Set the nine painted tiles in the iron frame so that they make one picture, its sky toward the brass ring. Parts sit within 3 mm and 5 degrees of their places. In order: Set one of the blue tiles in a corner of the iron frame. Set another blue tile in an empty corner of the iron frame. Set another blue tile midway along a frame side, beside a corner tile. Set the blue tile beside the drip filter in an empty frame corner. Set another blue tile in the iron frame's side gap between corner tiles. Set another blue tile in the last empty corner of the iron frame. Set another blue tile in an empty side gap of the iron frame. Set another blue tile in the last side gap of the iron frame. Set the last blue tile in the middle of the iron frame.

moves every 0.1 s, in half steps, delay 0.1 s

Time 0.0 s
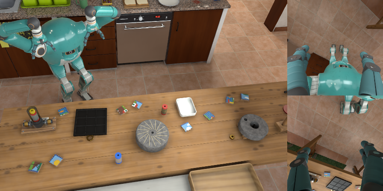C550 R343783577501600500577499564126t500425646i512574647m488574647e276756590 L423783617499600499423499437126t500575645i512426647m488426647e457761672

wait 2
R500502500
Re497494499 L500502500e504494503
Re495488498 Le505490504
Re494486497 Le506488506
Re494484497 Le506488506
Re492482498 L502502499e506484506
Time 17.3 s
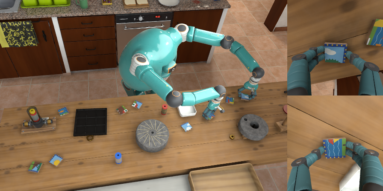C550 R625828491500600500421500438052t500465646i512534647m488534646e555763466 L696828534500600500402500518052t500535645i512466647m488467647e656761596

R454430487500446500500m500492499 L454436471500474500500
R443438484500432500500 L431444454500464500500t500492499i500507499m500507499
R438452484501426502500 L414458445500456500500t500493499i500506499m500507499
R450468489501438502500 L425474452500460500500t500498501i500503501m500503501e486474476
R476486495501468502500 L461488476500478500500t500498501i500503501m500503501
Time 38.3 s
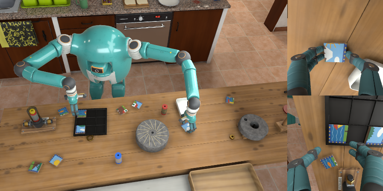C550 R402818488500600500528499404074t500454645i512545647m488545647e331759514 L584830467500600499450501587054t500535646i512464647m488465647e572751538

R408508515500458500500 Lt500496499i500504499m500503499
R427518513501468502500 L498498501t500493499i500506499m500506499
R456526508501480502500 L500480500500498500500t500491498i500507499m500508499
R479528503500490500500 L500454500500496500500m500507499
R493522499 L499422498500486500500t500490498i500507499m500508499
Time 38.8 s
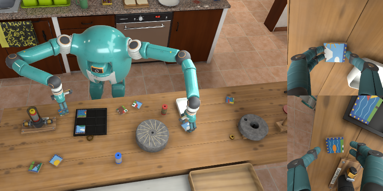C550 R385823491501600499552499414075t500453645i512545647m488546647e319760527 L584825468500600500449500586052t500534645i512465647m488466647e572750539

R498514501 L489398497500474500500
R500508500 L451406495500462500500
L412428494500456500500
L386456492500452500500
L376476491500448500500
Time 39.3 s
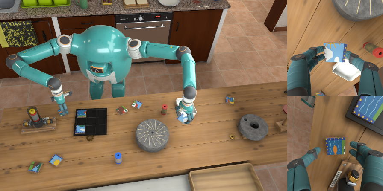C550 R385825491500600500552499414075t500453645i512545647m488546647e319761527 L568804467500600499423501564052t500534645i512465647m488466647e571744541

L372490491500442500500
L373496490498440501500e481492465
L372498491498436501500e474488457
R500500500 L372498491501434502500
L372500491501432502500
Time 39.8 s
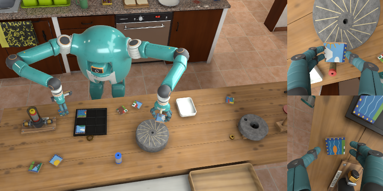C550 R385825491500600500552499414075t500453645i512545647m488546647e319761527 L536803464501600499402501518052t500534645i512465647m488466647e567743533

L372502491498430501500
L372500491498430501500
L372500491498430501500e442492436
L372500491500430500500e433488437
L373500490500430500500e426486441
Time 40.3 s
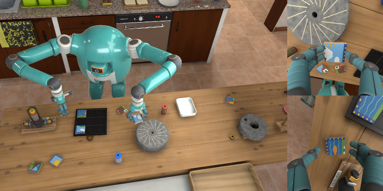C550 R385825491500600499552499414075t500453645i512545647m488546647e319761527 L498803462500600500413500450052t500534645i512465647m488466647e550741513

L374502492498432501500
L374498492498434501500
L373500493498436501500
L372500491498438501500
L372502491498442501500
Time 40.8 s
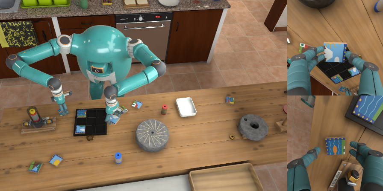C550 R385825491500600499552499414075t500453645i512545647m488546647e319761527 L463803459500600500458500409052t500534645i512465647m488466647e525739499

L374508492498446501500e389496473
L379522492498450501500
L391538494498456501500
L430560498498466501500
L471570498498474501500
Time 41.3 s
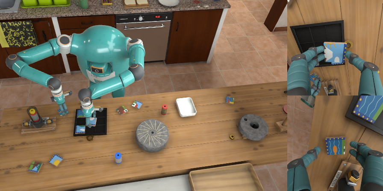C550 R384826491500600500552499414075t500453645i512545647m488546647e319761527 L433811458500600500499500400052t500534645i512465647m488466647e498743493

L495562498500484500500
L502544499498492501500
L500528500498496501500
L500514500
L500506500
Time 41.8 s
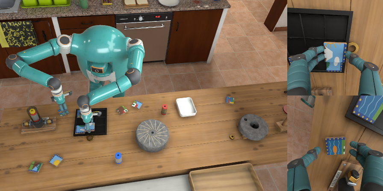C550 R385825491500600499552499414075t500453645i512545647m488546647e319761527 L433822457500600499509499400052t500534645i512465647m488466647e496749492

hold
L500502500
hold
L500500500
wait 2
L500502500
L497508499500502500500
L497510499
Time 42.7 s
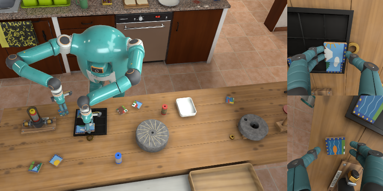C550 R385825491500600499552499414075t500453645i512545647m488546647e319761527 L433823457500600499508499400052t500534645i512465647m488466647e496750492

L500510500
L500508500
L500508500
L500506500
hold
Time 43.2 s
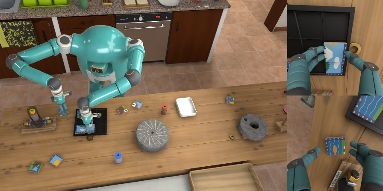C550 R385825491500600499552499414075t500453645i512545647m488546647e319761527 L432826457500600499507499400052t500534645i512465647m488466647e496751492

hold
hold
R499510498501498502500t500505500i500495500m500495500 L500502500t500495499i500504499m500504499
R499518498 Lt500501500i500501500m500501500
R499522498t500505500i500495500m500495500 L500502500t500502500i500498500m500498500
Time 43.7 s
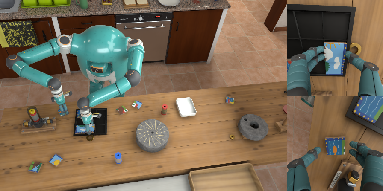C550 R384827491500600500553500415069t500457645i512542647m488542647e319762526 L432827457500600499507499400053t500535645i512465646m488465647e496751492

R500520500t500505500i500495500m500495500 L500498500t500502500i500497500m500497500
R500514500t500505500i500495500m500495500 L500480500t500503500i500496500m500496500
R500508500t500505500i500495500m500495500 L505458502503498501500t500508500i500492500m500492500
Rt500505500i500495500m500495500 L527438503503494501500t500510500i500491500m500491500
Rt500505500i500495500m500495500 L551428506500492500500
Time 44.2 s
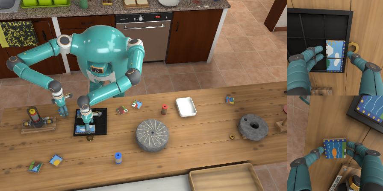C550 R384830490500600500553500415056t500463646i512537647m488536647e319763526 L435819458500600500509500400069t500543646i512457647m488458647e499747492

Rt500505500i500495500m500495500 L577436507500490500500
Rt500499500i500495500m500501500 L595454511500486500500i500499500
Rt500503500i500498500m500498500 L605470512500484500500
R499500503t500507498i500496499m500495499 L608478513502484499500e594476533
R499484503t500511498i500494499m500492499 L610484512502484499500e589480537
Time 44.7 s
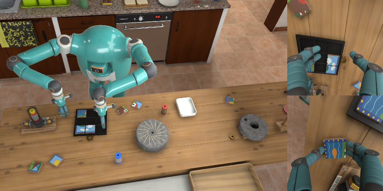C550 R384830490500600500552500415053t500465646i512535647m488535647e319763526 L457807460500600499520499402076t500547645i512454647m488454647e518739497

R500466500502504499500t500509498i500493499 L610488512502482499500
R500454500500516500500t500509499m500492499 L611494514502480499500
R500450500501528502500i500493499 L612496513500480500500
R501456502501534502500e499470503 L611498514500480500500
R501460502500536500500 L611500514502478499500
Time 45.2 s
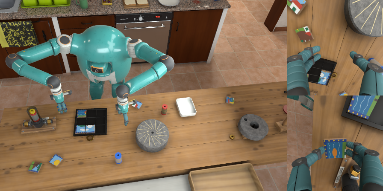C550 R384819491500600500536501407052t500466646i512535647m488535647e319757527 L490805465499600500539500408076t500547645i512454647m488454647e547737512

R501462502500536500500 L610500512502478499500
R498466501500536500500 L610500512502478499500
R498464501500536500500 L611498514500478500500
R501464502500536500500 L611498514500478500500
R501464502500532500500 L611500514499478498500
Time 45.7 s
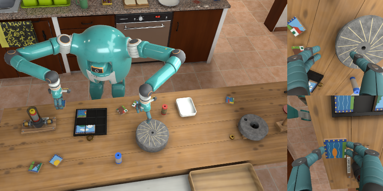C550 R384810491500600500506500400052t500466646i512535647m488535647e319753528 L518805468499600500556500417076t500547645i512454647m488454647e560738525

R498468501500526500500 L610500512501478497500
R500472500500520500500 L610500512502478499500
R500478500501512502500 L612500513500478500500
R500488500500506500500 L612500513499480498500
R501496502500502500500 L611500514499480498500
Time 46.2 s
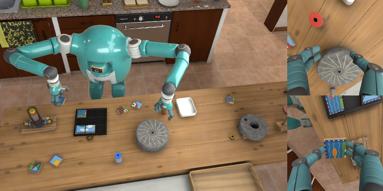C550 R384803492500600500486500401052t500466646i512535647m488535647e319750528 L551805472500600500573500432076t500547645i512454647m488454647e571741543

L608498513500480500500
L611498514502482499500
L611500514502484499500
L611500514499484498500
L610500512499484498500
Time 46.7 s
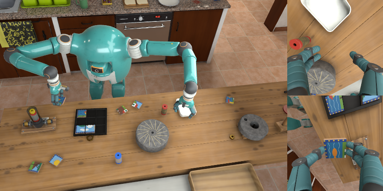C550 R384803492500600500486500401052t500466646i512535647m488535647e319750528 L578804475499600501583501444076t500547645i512454647m488454647e574742548

L607500512499486498500
L595500511501488497500e492498486
L581498510501492497500
L560496505499494498500
L542500506
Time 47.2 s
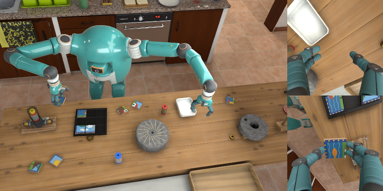C550 R384803492500600500487500401052t500466646i512535647m488535647e319750528 L605804478500600500589500454076t500547645i512454647m488454647e573743545

L520502503
L505500502
L500500500
hold
hold
B500504503
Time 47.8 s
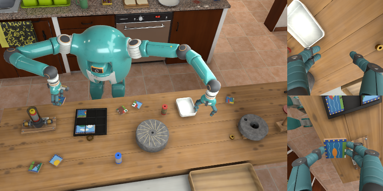C550 R384803492500600500487500401052t500466646i512535647m488535647e319750528 L608804479500600500589500454076t500547645i512454647m488454647e572743544

B499509508
B497516514
B496522519
B496527523
B496530526
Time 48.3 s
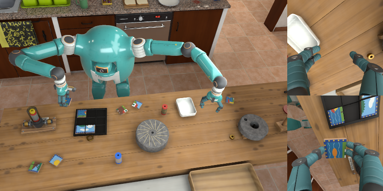C550 R399803490500600500492500400051t500466646i512535647m488535647e333750522 L623804490500600500591500459076t500547645i512454647m488454647e584743553

B495533528
B494534529
B494534529
B495533528
B495530526
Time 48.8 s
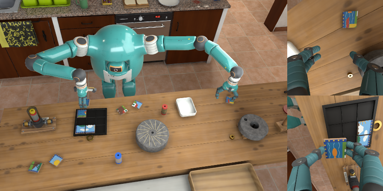C550 R429803489500600500503500400051t500466646i512535647m488535647e359750513 L652804512500600500595500469076t500547645i512454647m488454647e606743571

B496526523
B497521518
R497500499 B498515513
B499508507
hold
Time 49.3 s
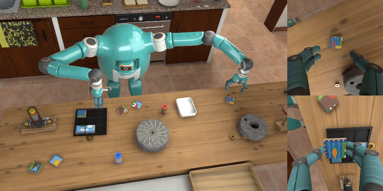C550 R446803489499600500509500400051t500466646i512535647m488535647e375750509 L667805527500600500597500475076t500547645i512454647m488454647e617743582

hold
hold
hold
hold
R500514500 L502514499
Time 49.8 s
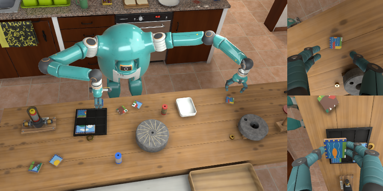C550 R446803489500600500509500400051t500466646i512535647m488535647e374750509 L666805526500600500597500475076t500547645i512454647m488454647e617743582

R500530500 L499528498
R501548502 L500546496
R501558502 L502556495
R501560502499500498500 L501558497
R501552502 L501550497
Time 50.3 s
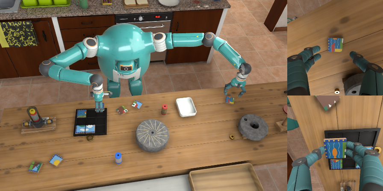C550 R446816489500600500509500400051t500466646i512535647m488535647e374756509 L666817525500600500597500475076t500547645i512454647m488454647e618746580

R501540502 L501538497
R503528501 L499528498
R502518499 L500518500
R500512500 L500512500
R498508501 L500508500
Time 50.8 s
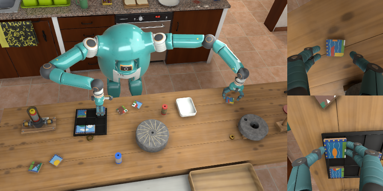C550 R446823489500600500509500400051t500466646i512535647m488535647e374760508 L666824525500600500597500475076t500547645i512454647m488454647e618748578

hold
L500502500
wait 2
R500500500
hold
R499504498
R499508498
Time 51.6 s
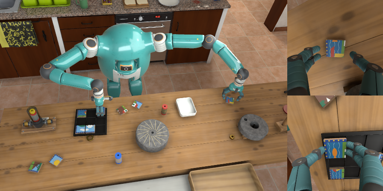C550 R446824489500600500509500400051t500466646i512535647m488535647e374760508 L666824525500600500597500475076t500547645i512454647m488454647e618749578

R499510498
R500510500
R500510500
R500508500
R500504500
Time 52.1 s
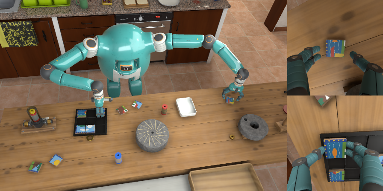C550 R446827489500600500509500400051t500466646i512535647m488535647e374761508 L666824525500600500597500475076t500547645i512454647m488454647e618749578

hold
R500500500
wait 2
R500502500t500505499i500496500m500496500 L502510503t500495500i500505500m500505500
Rt500501500i500499500m500499500 L504520507
Rt500498500i500502500m500501500 L503524505t500495500i500505500m500505500
